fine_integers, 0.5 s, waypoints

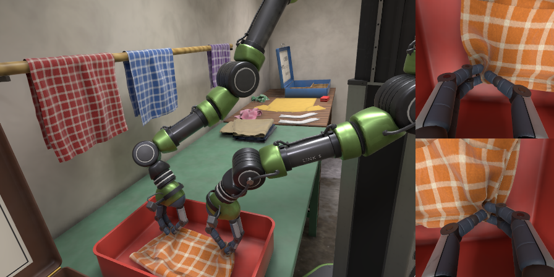R 561 -233 29, 10 3 -100, 53 -85 3, 0, tips 0 -4 142, 12 8 145, -12 9 143. L 471 -91 28, 7 7 -100, 53 -84 -2, 0, tips 0 8 143, 12 -10 145, -12 -8 146. Base. Camera 744 378 521, -45 -83 -33, -86 50 -10
56079,-23307,2873,30142,8667,1548,0,0,-386,14195,1151,803,14518,-1152,862,14283,47074,-9059,2850,-29699,-8596,-1318,5,0,798,14314,1152,-992,14476,-1151,-841,14611,0,0,0

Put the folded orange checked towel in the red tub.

56019,-23733,2613,30118,8655,1446,0,0,716,13493,1152,-395,13920,-1152,263,14082,46690,-8907,2664,-29670,-8577,-1170,0,0,-703,13513,1151,108,13976,-1151,561,13909,-16,-13,-1
